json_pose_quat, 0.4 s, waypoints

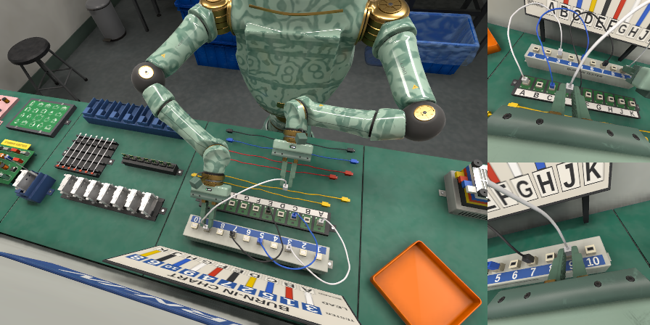R 635 -143 88, 82 2 -57, 2 -100 -1, 12. L 478 65 142, 81 0 -58, 0 -100 0, 13. Base. Camera 812 88 818, -47 -21 -86, -26 96 -9
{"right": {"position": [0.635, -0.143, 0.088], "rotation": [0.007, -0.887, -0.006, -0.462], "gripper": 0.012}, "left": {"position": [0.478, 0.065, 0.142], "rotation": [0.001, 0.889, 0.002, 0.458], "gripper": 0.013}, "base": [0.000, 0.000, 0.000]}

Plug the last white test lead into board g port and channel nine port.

{"right": {"position": [0.634, -0.145, 0.072], "rotation": [0.006, -0.896, -0.003, -0.443], "gripper": 0.000}, "left": {"position": [0.482, 0.064, 0.141], "rotation": [0.001, 0.890, 0.002, 0.456], "gripper": 0.000}}
